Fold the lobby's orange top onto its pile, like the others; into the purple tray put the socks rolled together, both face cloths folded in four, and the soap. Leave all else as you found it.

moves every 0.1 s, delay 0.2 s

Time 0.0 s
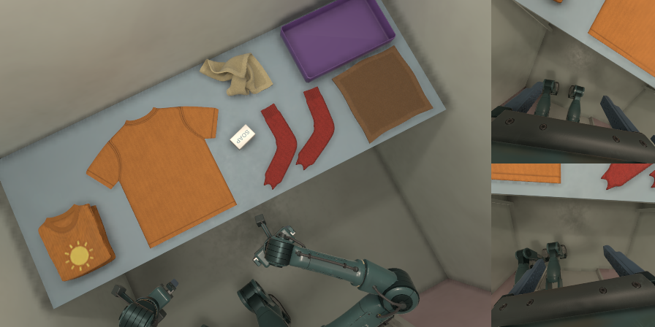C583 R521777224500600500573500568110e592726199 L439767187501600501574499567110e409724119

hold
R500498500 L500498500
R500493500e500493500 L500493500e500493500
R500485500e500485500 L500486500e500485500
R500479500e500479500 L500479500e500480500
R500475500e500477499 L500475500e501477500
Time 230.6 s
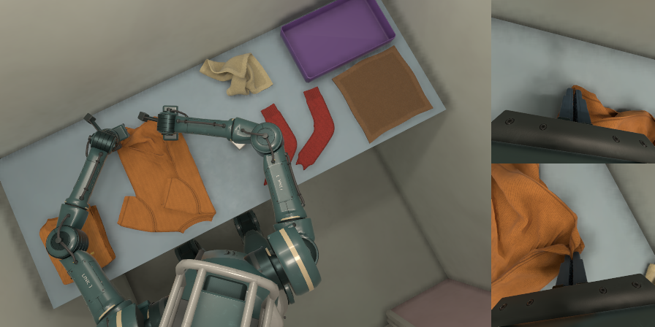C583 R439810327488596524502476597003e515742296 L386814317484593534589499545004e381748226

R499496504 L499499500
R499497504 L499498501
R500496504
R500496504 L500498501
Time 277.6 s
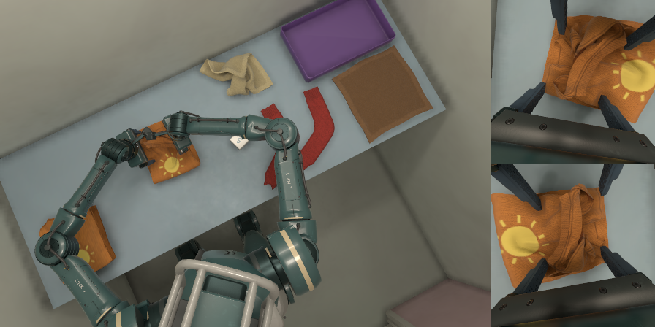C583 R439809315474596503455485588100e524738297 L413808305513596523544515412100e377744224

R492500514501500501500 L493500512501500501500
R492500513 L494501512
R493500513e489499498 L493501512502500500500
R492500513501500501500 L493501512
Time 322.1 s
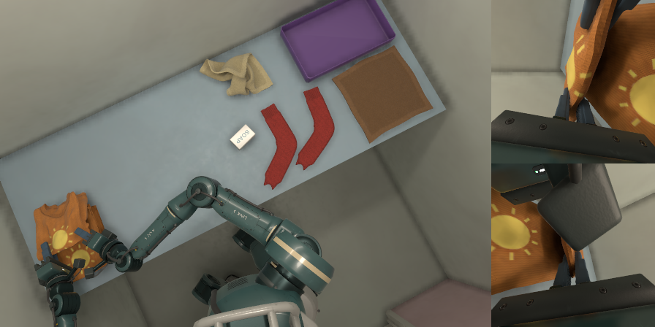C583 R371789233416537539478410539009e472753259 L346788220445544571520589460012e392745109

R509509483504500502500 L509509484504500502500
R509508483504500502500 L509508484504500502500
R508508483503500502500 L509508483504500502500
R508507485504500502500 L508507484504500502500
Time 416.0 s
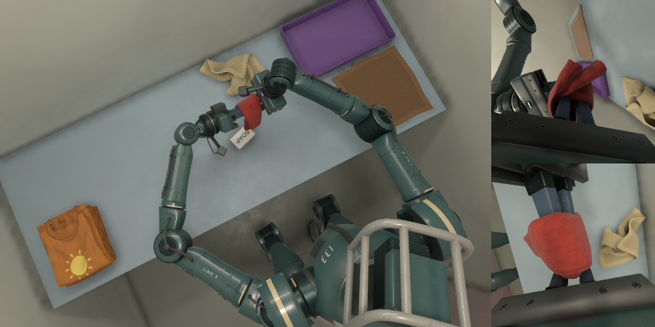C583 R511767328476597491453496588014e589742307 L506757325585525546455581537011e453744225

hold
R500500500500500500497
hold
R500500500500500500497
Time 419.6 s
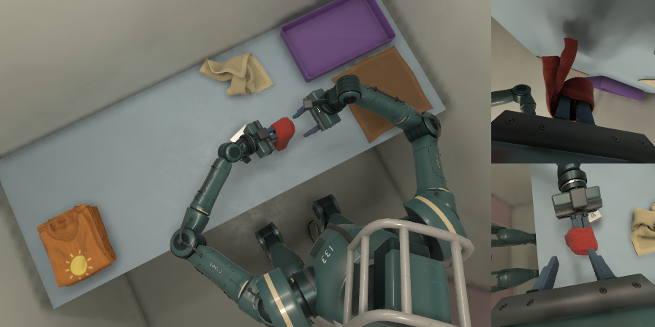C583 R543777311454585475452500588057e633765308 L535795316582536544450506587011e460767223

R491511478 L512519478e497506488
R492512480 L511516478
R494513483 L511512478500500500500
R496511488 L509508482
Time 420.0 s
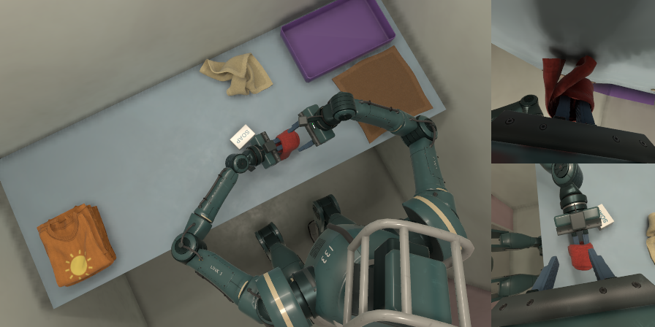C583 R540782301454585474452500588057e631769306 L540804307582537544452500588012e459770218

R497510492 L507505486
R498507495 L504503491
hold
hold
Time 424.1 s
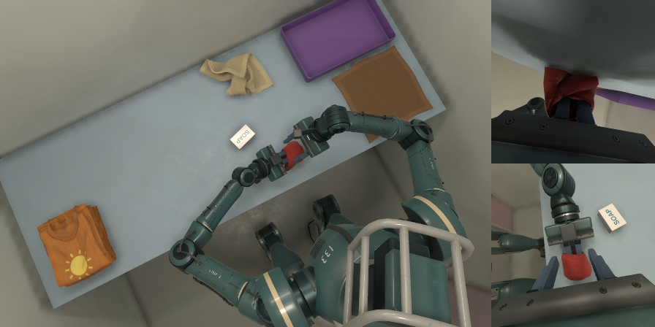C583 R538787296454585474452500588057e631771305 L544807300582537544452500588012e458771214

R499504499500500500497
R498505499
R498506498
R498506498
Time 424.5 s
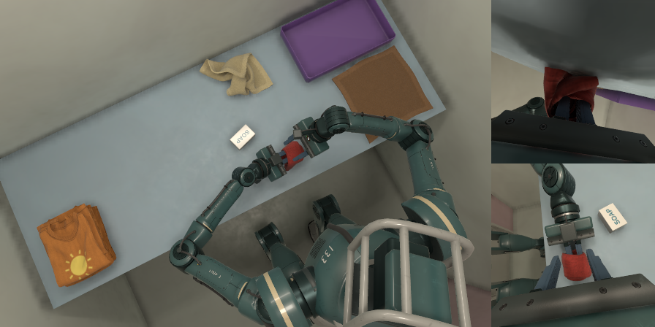C583 R538788296454585474452500588050e631772304 L544807300582537544452500588012e458771214

R499505498
R499505499
R498505499
R498505498
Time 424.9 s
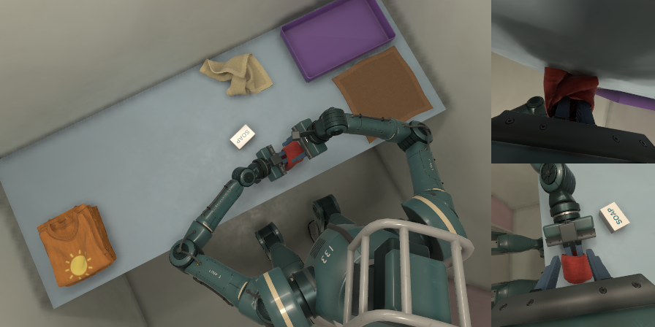C583 R537790295454585474452500588050e631773303 L544807300582537544452500588012e458771214

R498505498
R498505498
R498505499
R498505499
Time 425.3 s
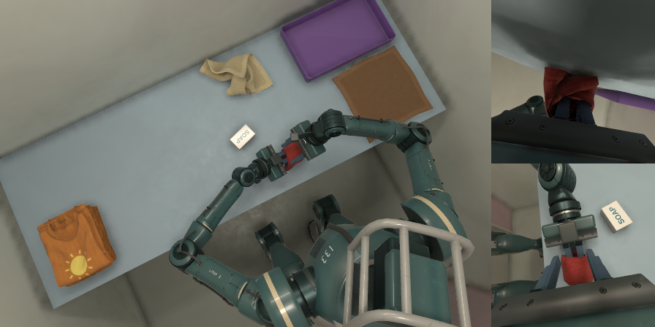C583 R536793295454585474452500588050e630774303 L544807300582537544452500588012e458771214

R498505498
R498505498
R498505499
R497505499
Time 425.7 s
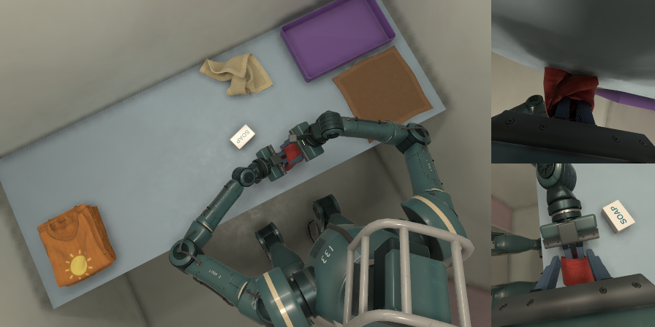C583 R535795294454585474452500588050e630775302 L544807300582537544452500588012e458771214

R497505499
R498505499
R498505499
R498505498
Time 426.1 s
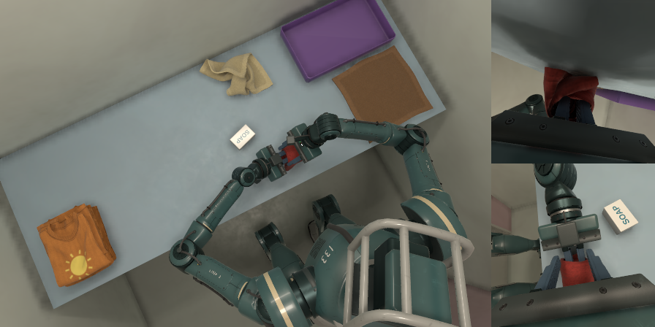C583 R534797294454585474452500588050e629776302 L544807300582537544452500588012e458771214

R497505498
R497505498
R497505498
R498505498
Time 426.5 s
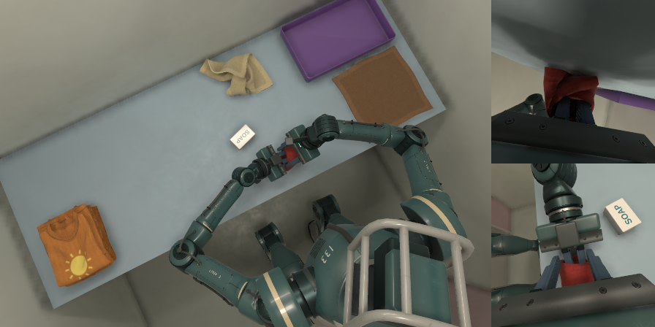C583 R533799293454585474452500588050e629777301 L544807300582537544452500588012e458771214

R498505499
R497505499
R497504499
R497504499
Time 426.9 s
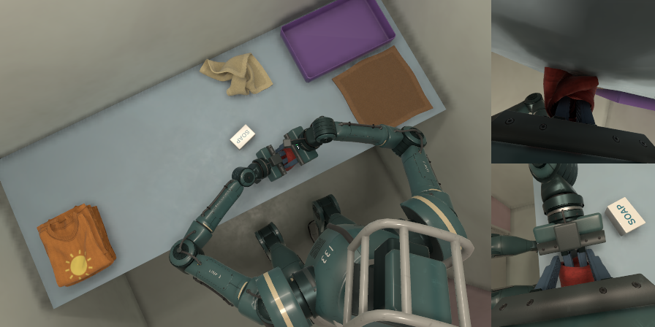C583 R532802292454585474452500588050e628778301 L544807300582537544452500588012e458771214

R497505498
R497505498
R497504498
hold
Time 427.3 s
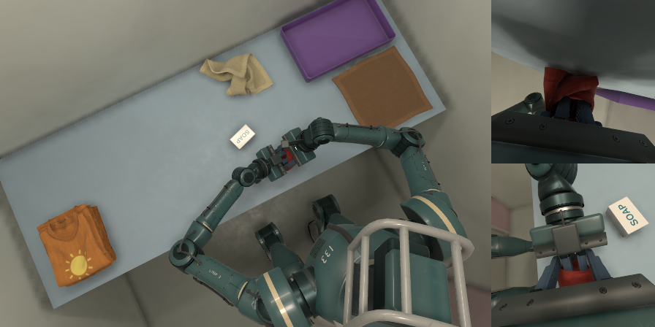C583 R531804291454585474452500588050e627779300 L544807300582537544452500588012e458771214

hold
hold
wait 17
R500500500500500500496
hold
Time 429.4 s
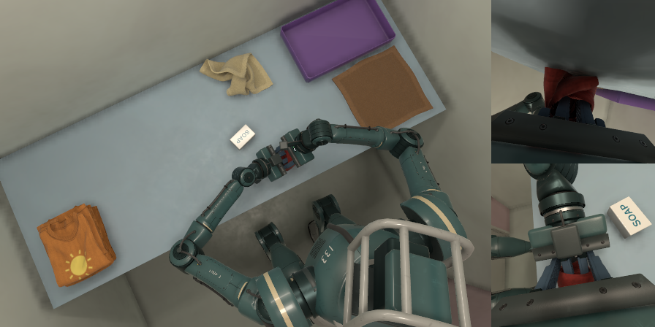C583 R530804291454585474452500588050e627779300 L544807300582537544452500588012e458771214

R500501500500500500497 L498499499
L496499498
R500502500 L495499498
R500502500 L495498498
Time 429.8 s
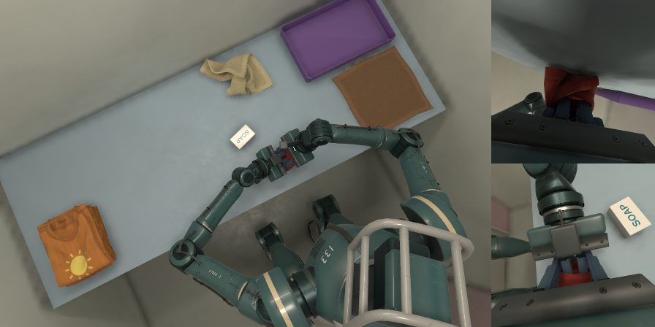C583 R530804291454585475452500588044e627779300 L543807299582537544452500588012e457771214

R500502499 L495498497
R500502499499500500497 L495498497
R500502500500500500509 L495498497
L494498498
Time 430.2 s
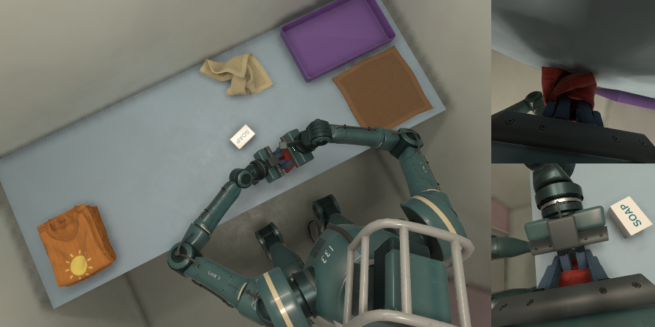C583 R530805291454585474452500588043e626779300 L541807298582537544452500588011e456770212

R501502500 L494497497
R501502500 L494497497
R500503500 L495498498
L495498498
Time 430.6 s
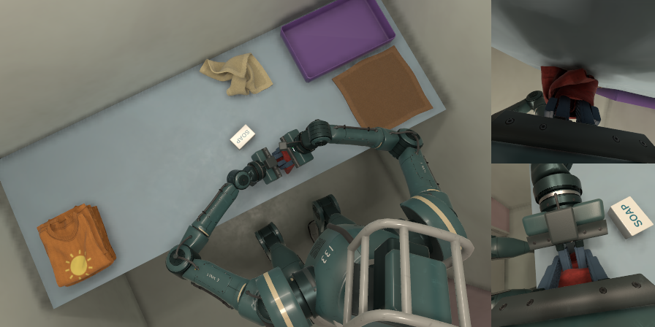C583 R529805291454585474452500588044e626779299 L539806297582537544452500588011e455770210

R501503501 L495497498
L495497498
L496497498
hold
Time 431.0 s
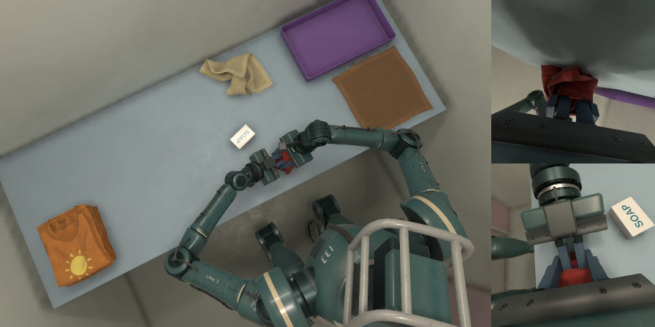C583 R529806291453585474452500587044e626780299 L538806296582537544452500588011e455769209

R501502501
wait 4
L499499500
L497499499
R500502500 L495499498
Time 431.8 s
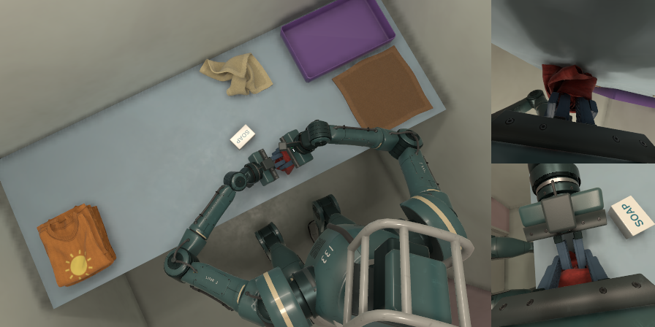C583 R529806291454585474452500588044e626780299 L537805296582537544452500588011e454769208

L494498497
R501502500 L494498497
L494499497
L494499497
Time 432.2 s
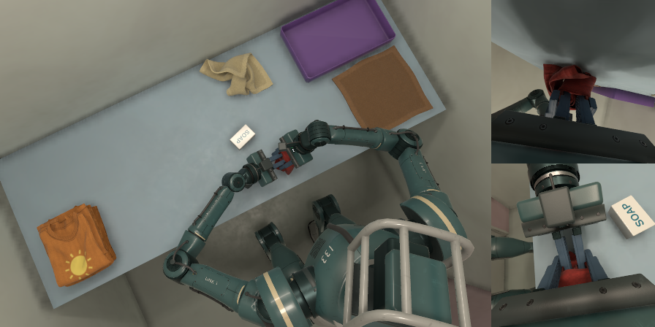C583 R529806291454585474452500588044e626780299 L535805295582537544452500588012e454769207

L494499497
L494499497
R500501500 L494500498
L494500498
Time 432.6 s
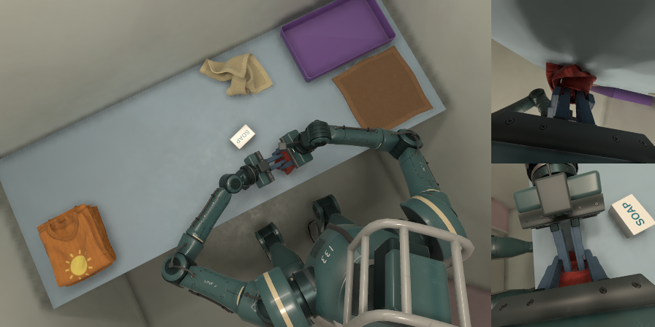C583 R530807291454585474452500588043e627780299 L533804294582537544452500588012e453768205

L495499497
L496498497
L496498497
L496499497
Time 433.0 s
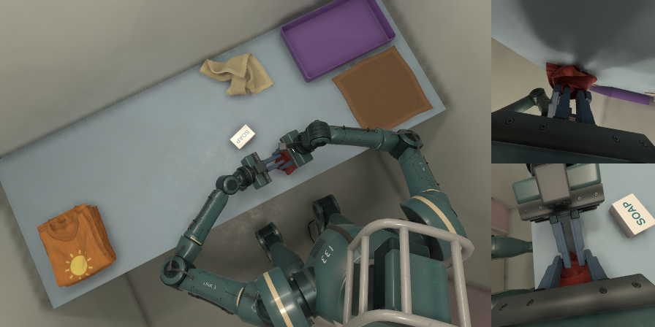C583 R530807291454585474452500588043e627780299 L530804293582537544452500588012e452768203

R500501500 L496499497
L495498497
R500501500 L495497497
L496498498
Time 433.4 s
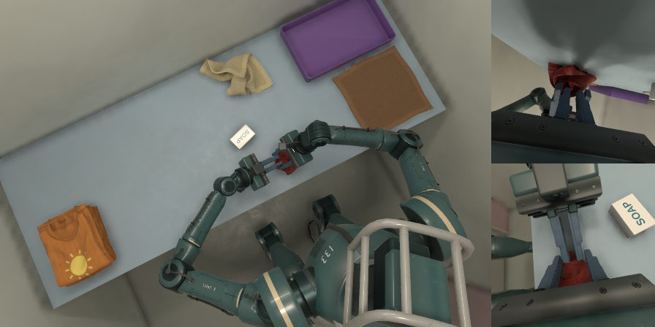C583 R530807291454585474452500588043e627780299 L528803291582537544452500588012e451767201

L496498498
R500501500 L495498498
L495497497
L496497497
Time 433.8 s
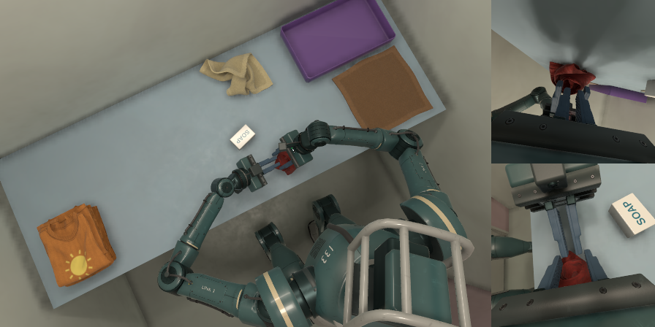C583 R530808291454585474452500588043e627780299 L526802290582537544452500588012e451766199

L496497498
R500501500 L496498498
L496497498
L496497497
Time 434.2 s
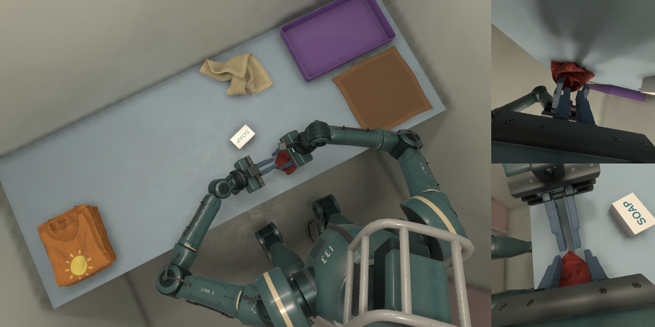C583 R530808291454585474452500588043e627780299 L525801289582537544452500588012e450765198

L496497498
L496498498
L497498499
hold
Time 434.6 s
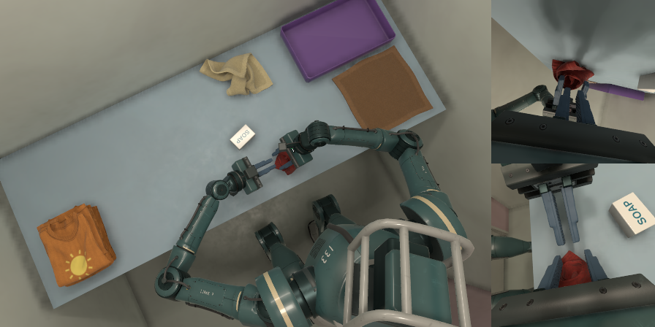C583 R530808291454585474452500588043e627780299 L523800288582537544452500588012e449765196

hold
hold
R500498500500500500540 L497497498498499503524
R500496500500500499540 L494493495496497506500e491478498
R500493500500500499540 L490489492494495510500
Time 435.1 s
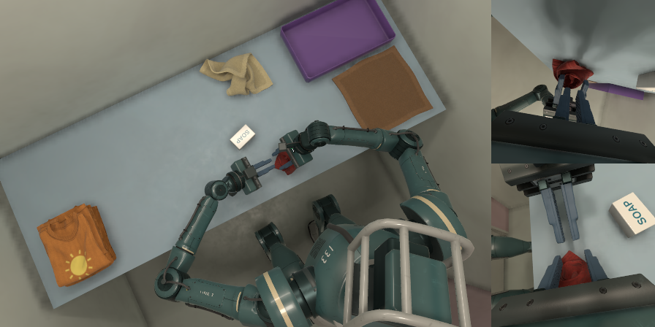C583 R530808291454585474452500588043e627780299 L522799288581538544452500588012e449763196

R501492500501500498539 L488487490493495512500
R501491501 L487485490492495513500
R501492501501500498500 L487484490492495514500
R501492501501500498500 L487483490493497514500
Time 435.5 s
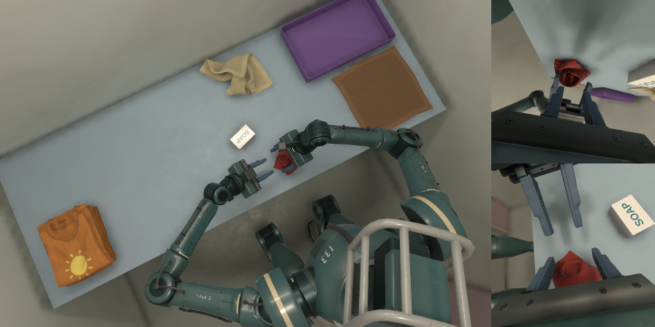C583 R530805291456586475452500588079e625778300 L518794285571553545446500584036e444749194

R502492500501500498500 L486482489494499515500
R501492500501500498500 L485482489494499515500
R501493501501500498500 L485481489495500515500
R501494501501500498500 L487483490495500516500
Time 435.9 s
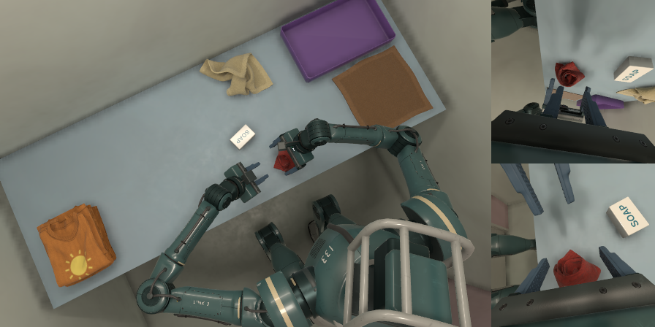C583 R530801291458588476452501588095e624776302 L512786280556572542443496582036e442740193

R502494501502500498500 L488486491495500516500
R502493501502500497500 L491489493496503514500
R502493502501500497500 L493493495497506511500
R503495502501500497500 L496496496499511508500
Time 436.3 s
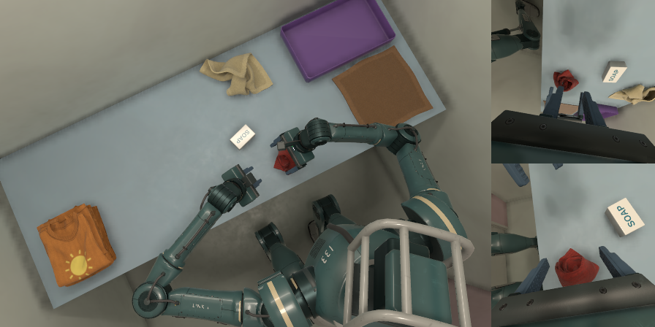C583 R531798292461589478452500588095e622774303 L507780276537585536445489583036e442734195

R503495502502500498500 L497496497501514507500
R503494501502500498500e499498502 L497496497502515506500e500494502
R503494501501500497500e498493505 L498497497502515505500
R503495502501500497500 L498497497501515505500
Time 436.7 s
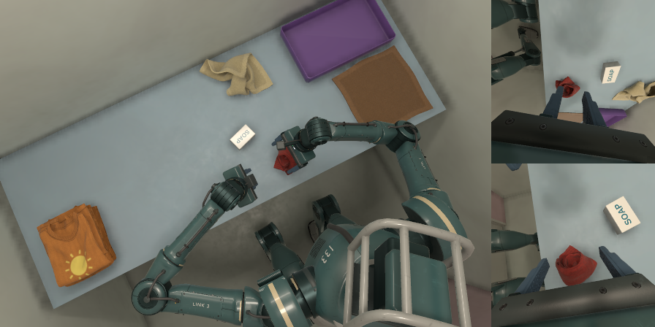C583 R532796292464591480452500588095e621772304 L505777274532590530461483591036e442732197

R503495503502500497500 L498497497501515506500
R503496502502500497500 L498498497502515506500
R503496501501500497500 L498498497502516505500
R504496502501500497500 L498498497502516505500
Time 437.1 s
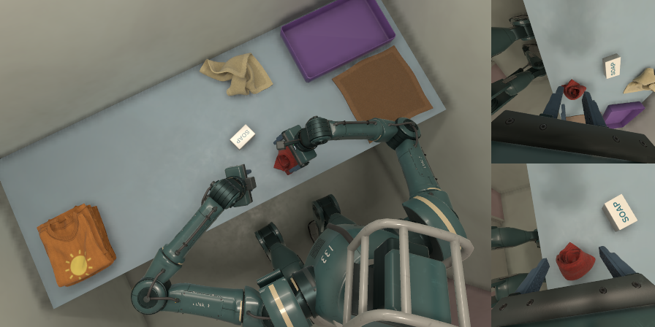C583 R533793293468593483452500588095e620769306 L504776273530592525484478596036e443731198

R503496502501500498500 L498498498502515506500
R503497502502500498500 L498498498501515506500
R503497501502500497500 L498498498501515506500
R503497501501500497500 L498498498502515505500
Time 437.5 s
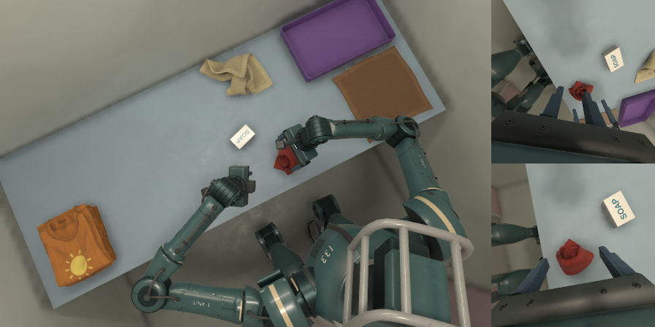C583 R535792294472595484452500588095e619767307 L503775271528594521509475596036e443730200

R503497502501500498500 L498498498502515505500
R503497502501500498500 L498499498501515506500
R504497502502500497500 L498499499502515506500e501495504
R504498502502500497500 L498499499502515506500
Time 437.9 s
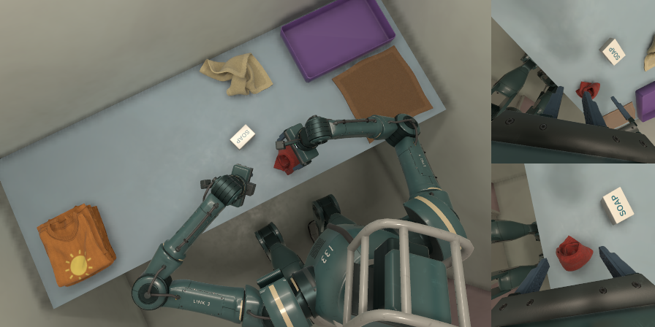C583 R536790295475596486452500588095e618766308 L502775270524595518533475591036e443729202

R503498501501500497500 L498499498502515505500
R503498501501500497500 L499499499501515505500
R503497502502500497500e500490504 L498499499501515506500
R503497502502500498500e501487505 L499499499502515506500
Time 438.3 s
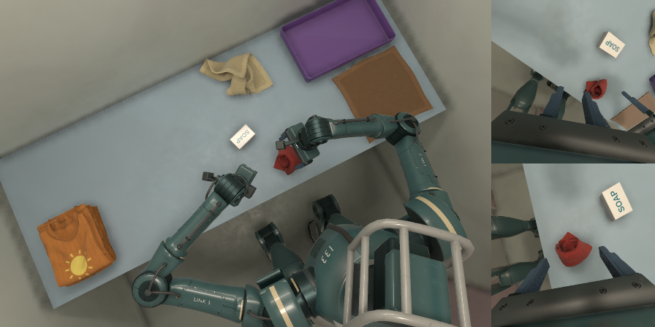C583 R538789295480597488452501588095e617764308 L501774270520597516555476580036e444728203

R503498502501500498500e502488505 L499500499502515506500
R504499501501500497500 L498500499502515506500
R504499502502500497500 L498500500501515505500
R503499501 L499499500501514505500
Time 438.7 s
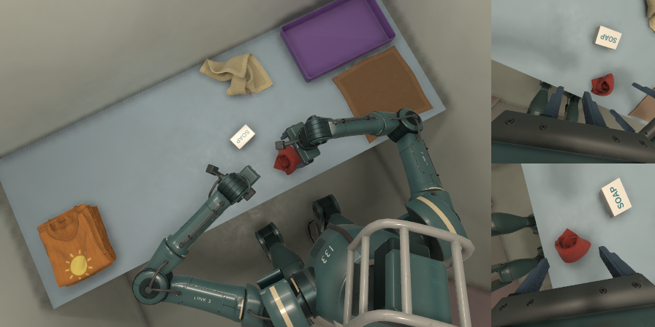C583 R539788296483598490452500588095e618759310 L501774270514598514574480565036e444727205

R502499501501500498500e500492503 L500500500501512504500
R502499501501500498500e501488504 L500500500501509504500
R501499501e501490503 L499500500501506503500
R501500501e501496501 L500500500501504501500
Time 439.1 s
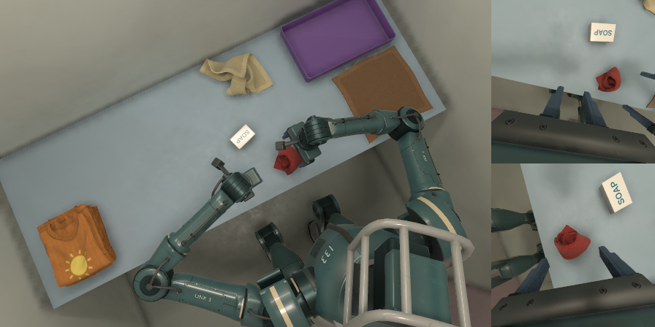C583 R540788297487599493452500588095e618756311 L500774269510599514586485549036e445727207

Re501497501
L500500500500500500500
hold
R500500500500500500515
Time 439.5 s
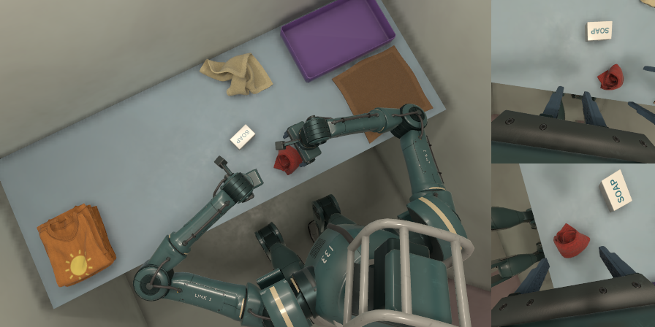C583 R541788297487599493452500588095e618755312 L500774269509599514589486544036e445727207

R502500501499499501500
R503500502498498502500
R504500502498498503500
R504501502498498504500
